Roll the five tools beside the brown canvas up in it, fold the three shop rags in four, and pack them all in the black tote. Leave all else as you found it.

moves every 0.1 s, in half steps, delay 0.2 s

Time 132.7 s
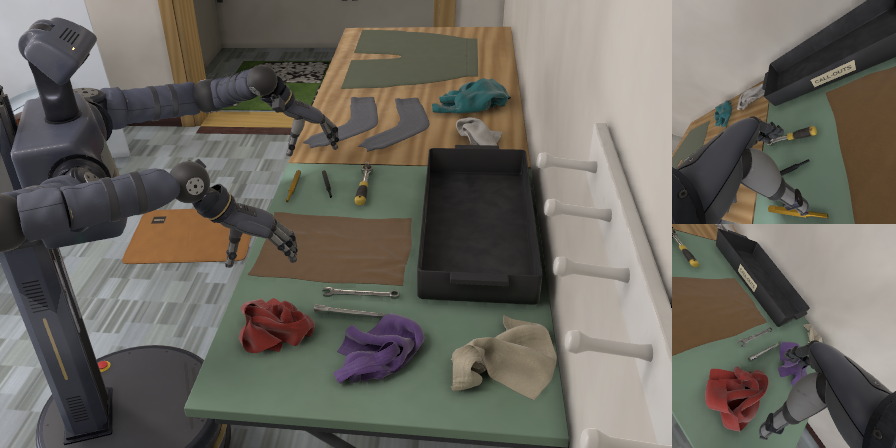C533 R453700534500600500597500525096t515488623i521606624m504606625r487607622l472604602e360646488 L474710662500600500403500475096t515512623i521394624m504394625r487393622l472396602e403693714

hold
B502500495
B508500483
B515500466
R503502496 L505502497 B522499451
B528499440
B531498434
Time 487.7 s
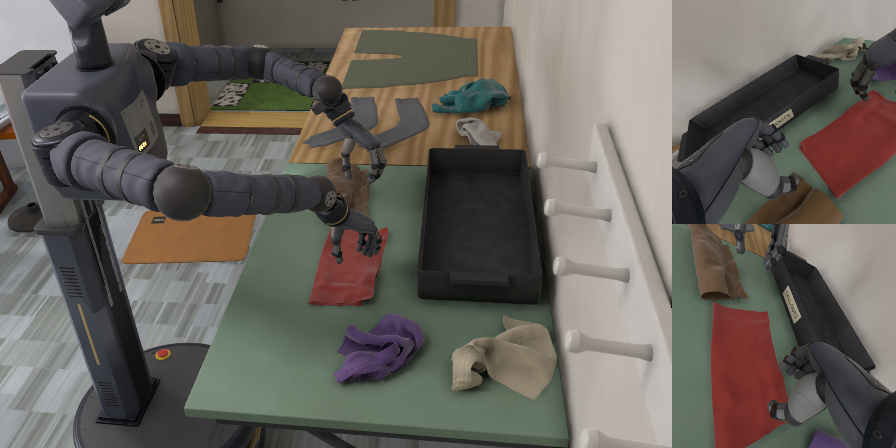C533 R497729574493600498574506567048t515515624i521578625m504579625r488579622l472581610e430646507 L503717637488596474407498536042t515482625i521424626m504424626r487424622l473422609e439674723

R487514550503460496500i500501500m500501500r500501500l500501500e512532519 L483484523485502503500
R488518549503462496500e512534521 L483484523485502503500
R489520545503462495500t500499500i500501500m500501500r500501500e515538526 L481482523484504501500
R491526535503462496500 L477484524485504501500
R493526525503462496500 L476480526485502501500
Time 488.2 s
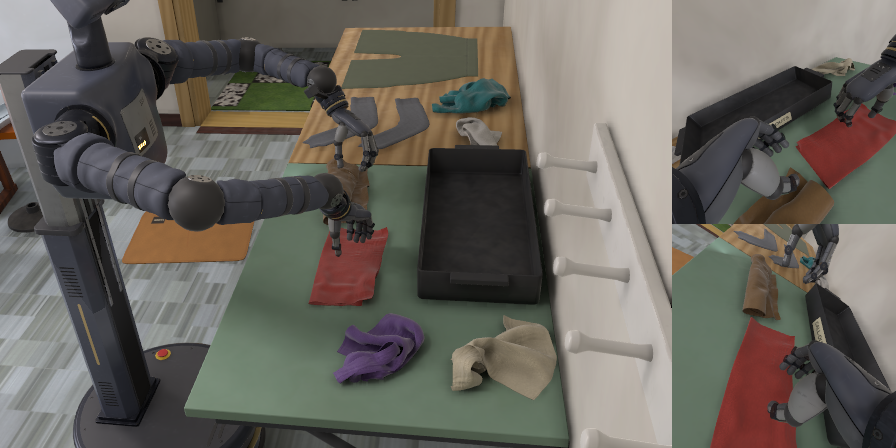C533 R493732587497600499545503589050t515514624i521579625m504580625r488580622l472582610e434655512 L499712643486591461408502539042t515482625i521424626m504424626r487424622l473422609e431671731

R493536513503468496500 L474482525484502501500
R495542505503476496500 L473484523484502501500
R498544500502486498500 L475488521485502501500
R500542500502490498500 L478490516487502501500
R500526500 L488494510
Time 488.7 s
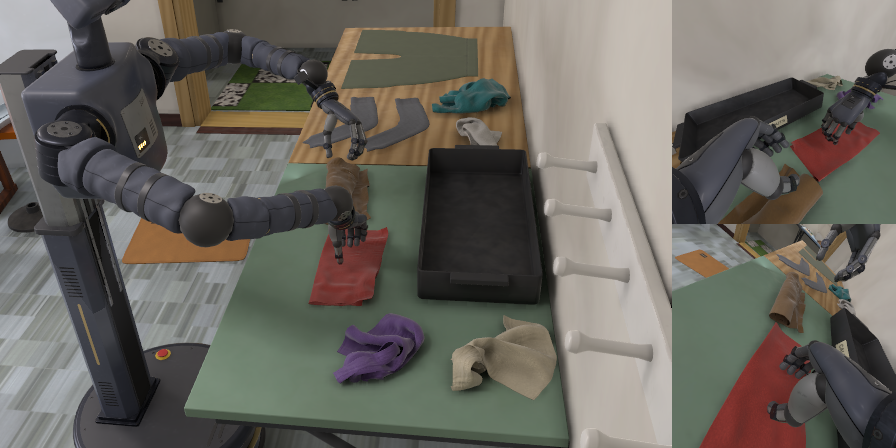C533 R492743592500600501517499598051t515514624i521580625m504580625r488580622l472582610e435669517 L491707649484584447409508540042t515482625i521424626m504424626r487424622l473422609e418667740

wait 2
R500500498
hold
R500502500
R500504500
R498504500
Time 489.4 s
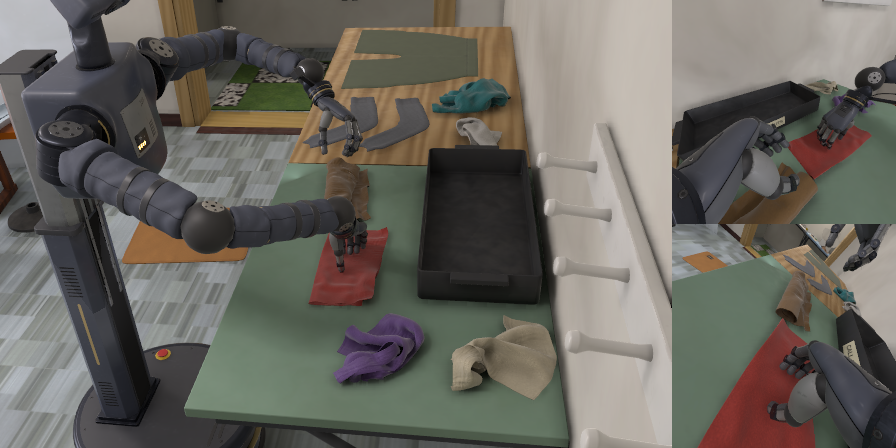C533 R492746592500600501515499599051t515514624i521580625m504580625r488580622l472582610e435672518 L489706651484582445409509540042t515482625i521424626m504424626r487424622l473422609e416666741

R498504500
R500504500
R500504500
hold
R500504500
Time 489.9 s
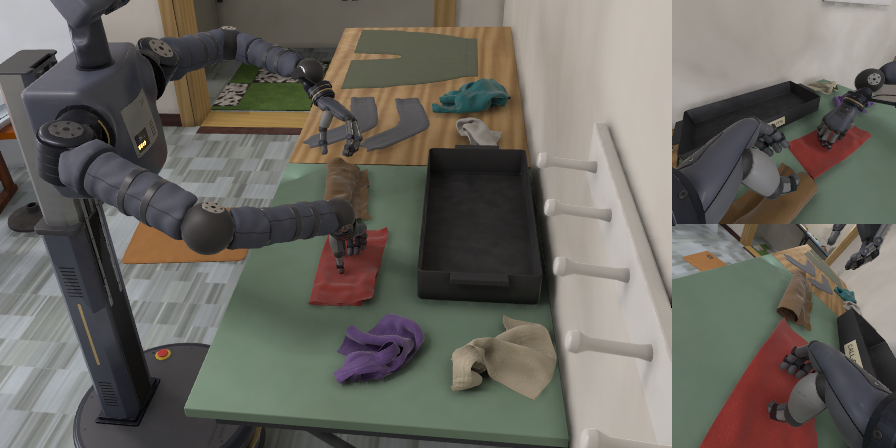C533 R492747592500600501515499599051t515514624i521580625m504580625r488580622l472582610e435673519 L489706651484582445409509540042t515482625i521424626m504424626r487424622l473422609e416666741

hold
Rt500500501
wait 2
Rt500502500i500498500m500498500r500498500l500498500
R498506500t500509499i500496500r500494500l500494500
Rt501518497i500491499m500495499
R500508500t501523496i500489499m500494499r500495500l500496500
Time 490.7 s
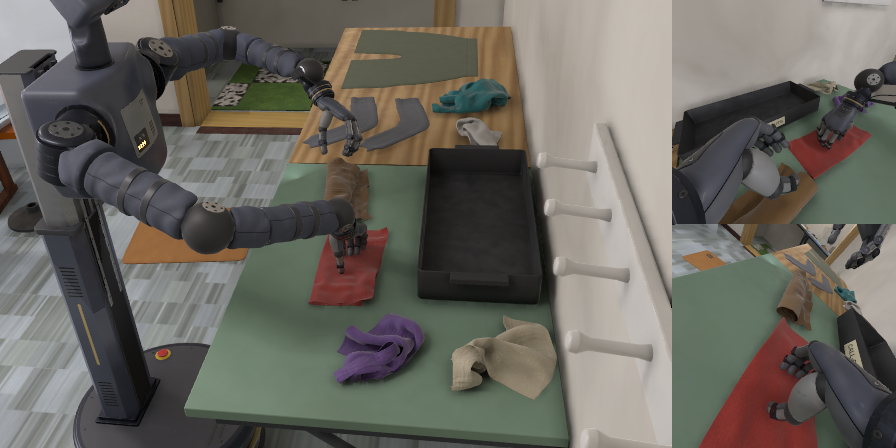C533 R492747592501600501515499599049t515515625i521578625m504579625r488578622l472580610e435673519 L489706651484582445409509540042t515482625i521424626m504424626r487424622l473422609e416666741

R500506500t501514497m500494499r500495500l500496500
Rt500504500m500495500r500494500l500494500
R498506498t500497501m500496500r500494500l500493500
R498508498t499495502r500495500
Rm500498501r500496500l500496500
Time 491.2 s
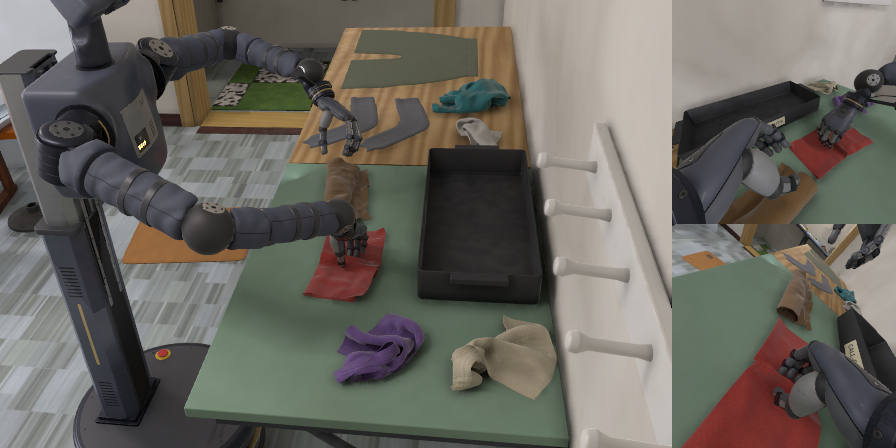C533 R492748592501600502515498599021t516534622i521568624m504571624r488570622l472572610e435673519 L489706651484582445409509540042t515482625i521424626m504424626r487424622l473422609e416666741

R498510498t500495502i500500501
hold
Rt500494501i500502500m500501500r500501500l500501500
Rt499491501i500505500m500503500r500506500l500506500
R499510496t499489501i500507500m500504500r500509500l500509500
Rt499489502i500506501m500504501
Rt500489502i500505501m500503501
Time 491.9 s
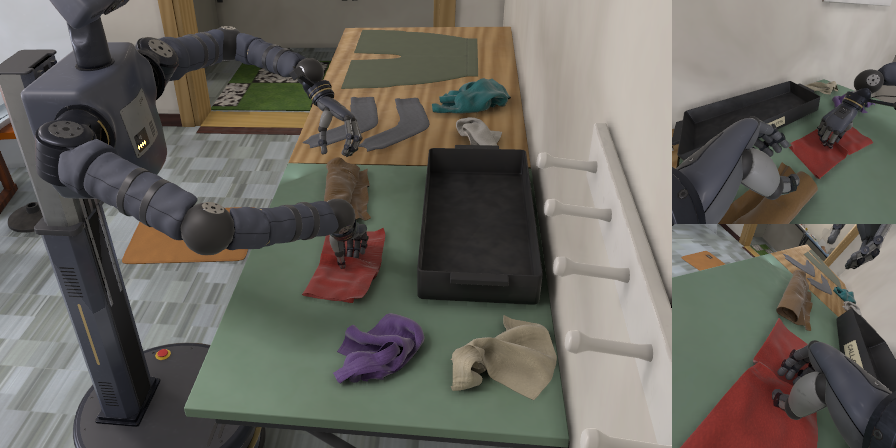C533 R492748592501600502515498599024t516530623i521568625m504570625r488567622l472569610e435673519 L489706651484582445409509540042t515482625i521424626m504424626r487424622l473422609e416666741

R498510498t500492502i500501501m500500501r500499500l500499499
Rt500493501
Rt500498501i500497500m500497500r500496500l500498500
Rt501509499i500494499m500497499r500494500l500495500
Rt502521494i500488497m500494498
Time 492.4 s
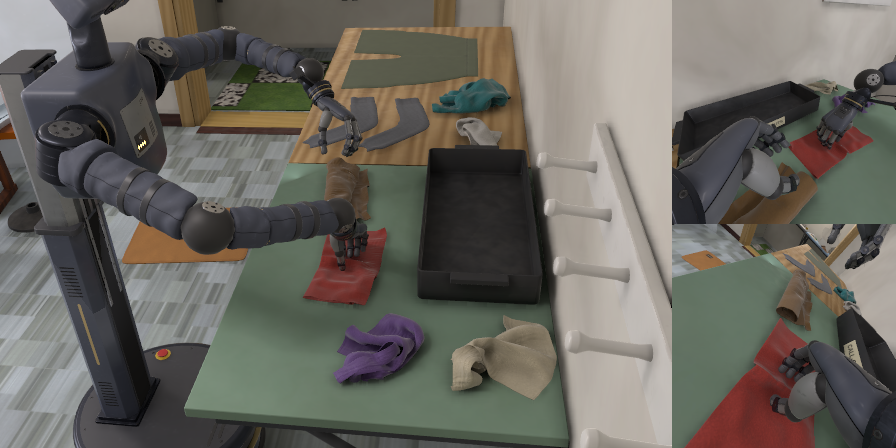C533 R492748592501600501515499599035t515523624i521573626m504573626r488572622l472574609e435673519 L489706651484582445409509540042t515482625i521424626m504424626r487424622l473422609e416666741

R498510498t503528491i500486496m500492498l500495500
Ri500489497m500493498r500497500l500497500
Rt501509498r500497500l500496500
Rm500497500r500496500
R496506499t501503499m500497500r500497500l500497500
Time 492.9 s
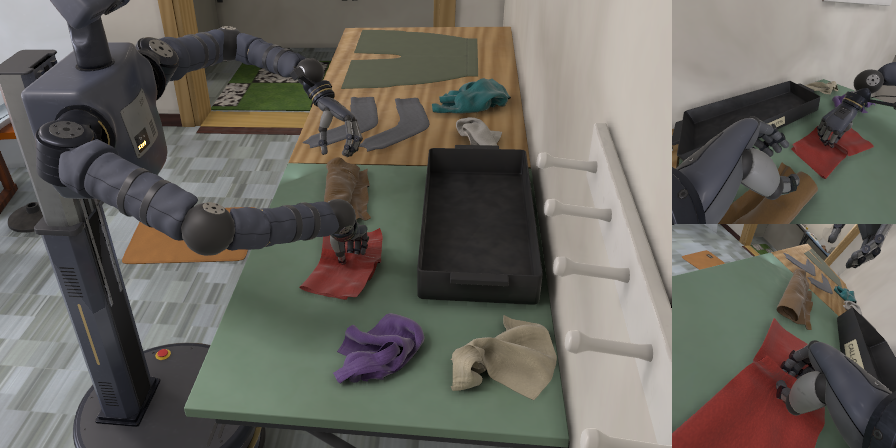C533 R492748592501600502515498599002t516546618i521562623m504564623r488565622l472568609e435673519 L489706651483582445409509540042t515482625i521424626m504424626r487424622l473422609e416666741

Rt501505498i499492498m500496500r500497500l500497500
R498508500t501507498i499491498l500497500
Rt501510496i499489497m500496499r500498500
Rt503519491i499484495m500493498r500498500l500498500
Rt503520489i499483494m500492497r500498500
Rt504521488i499482493r500498500l500498500
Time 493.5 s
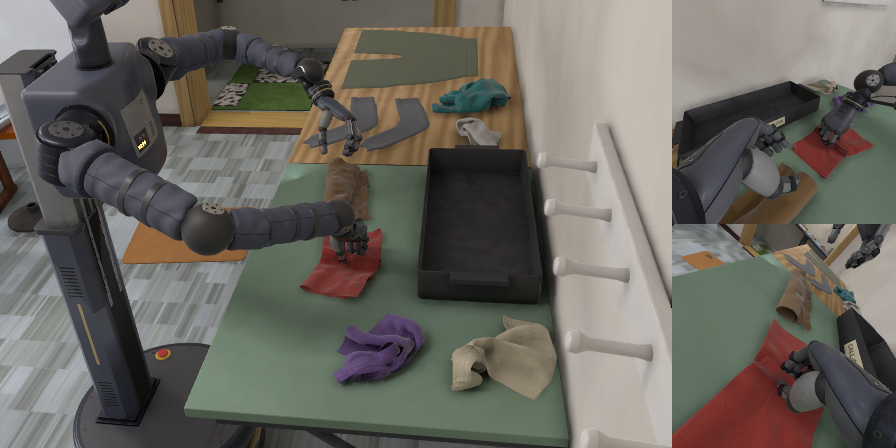C533 R492748592501600502515498599000t516546619i521561624m504561624r488560622l472562609e435674519 L489706651484582445409509540042t515482625i521424626m504424626r487424622l473422609e416666741

R498510498t504521488m501492497r500498500
Ri500481493m501491497l500498500
Rt504521488
Rt504522488r500499500
Ri500480493m501491497r500498500l500499500
hold
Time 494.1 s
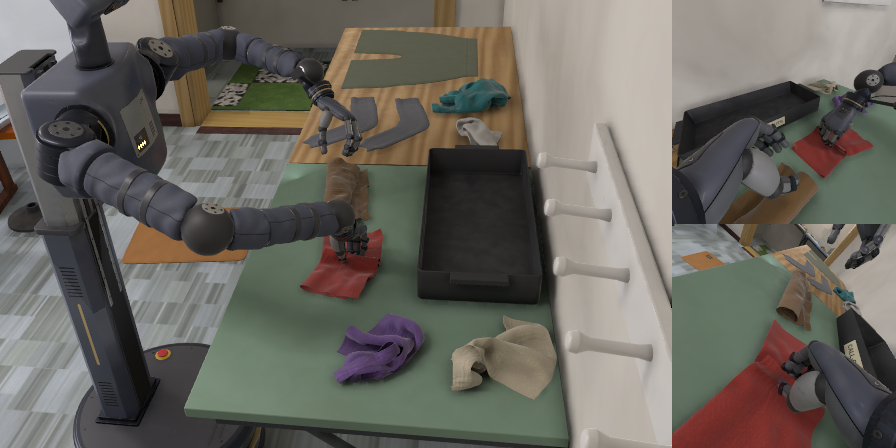C533 R492748592501600502515498599000t516547619i520561624m504560624r488558622l472559609e435674519 L489706651484582445409509540042t515482625i521424626m504424626r487424622l473422609e416666741

Rt504523487i500480492m500490496
Rt504524487i499480492m500490496r500499499l500499500
R496510497
Rm501490496r500499500
Ri499479492r500499500l501499500
Rt503524486
Ri498479491r500499500l500499500
Rt503525486m500489495
R500496500500500500500t503525486i498479491r500499500
R500488498500500502500
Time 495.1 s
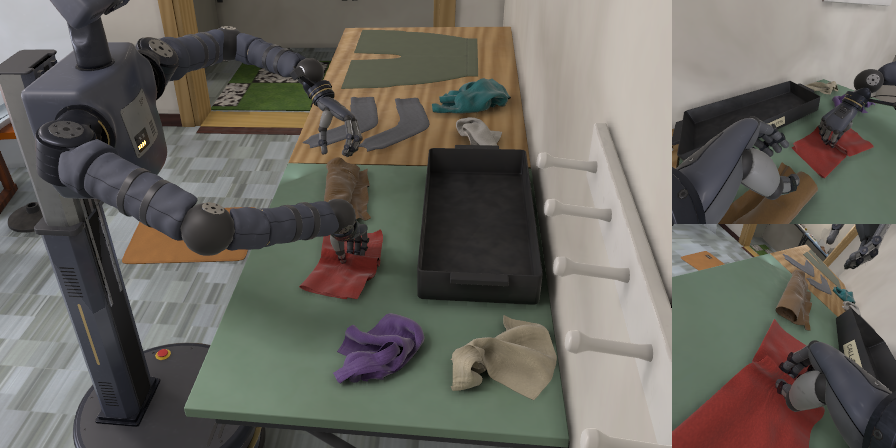C533 R492748592501600502515498599000t516547620i521560625m504559625r488555622l472557609e435674519 L489706651484582445409509540042t515482625i521424626m504424626r487424622l473422609e416666741

R498478498i500478491l500499500
R498460500m501491496r500499500
R500446500498500500500t502524486
R500444500 L498500500
R498446500r500499500e502468490
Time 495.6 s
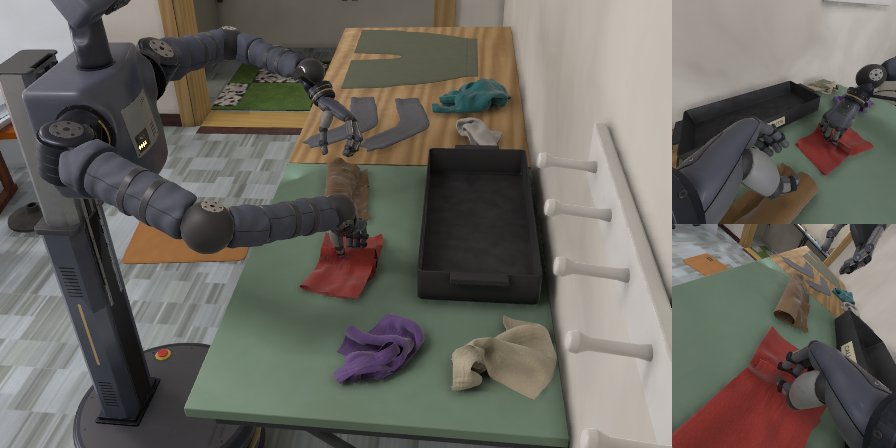C533 R492743592500600502515498599000t518549620i526560626m504556624r488554622l472556609e435671517 L490706651483582445409509540042t515482625i521424626m504424626r487424622l473422609e416666741

R498448498e502466490
R495448493502500500500e497470485
R490450490504502501500e490474478
R489450485e485472472
R486452479502502500500
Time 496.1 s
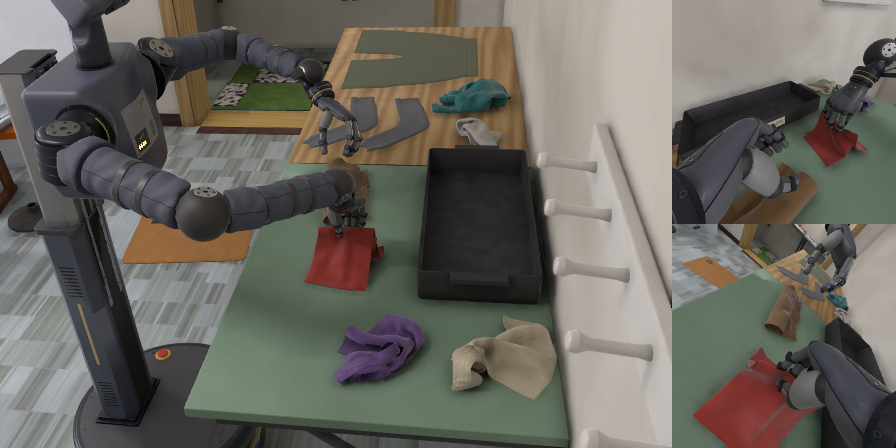C533 R491728591500600501515499599000t518549620i527560626m504557624r488553622l472555609e435662514 L489706651483582445409509540042t515482625i521424626m504424626r487424622l473422609e416666741

R485454476502502500500
R482458478502502500500
R482462480502502500500
R485472483
R490480488
